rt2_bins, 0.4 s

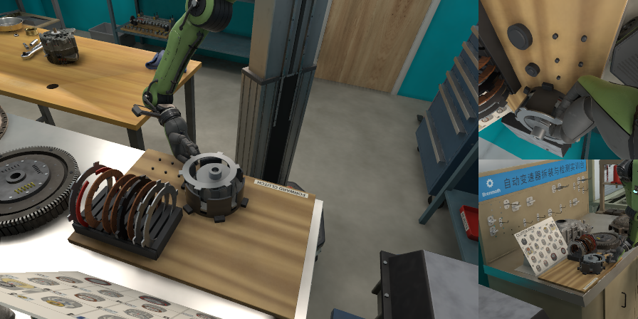R 73 -459 85, 98 5 18, 18 2 -98, 6, tips 15 32 124, 16 61 124, 6 44 74, -10 40 66. Base. Camera 606 -745 617, -58 48 -66, 59 81 7

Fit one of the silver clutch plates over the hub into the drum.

0 128 128 128 128 128 128 255 128 134 128 129 123 128 128 128 127 128 128 128 128 128 128
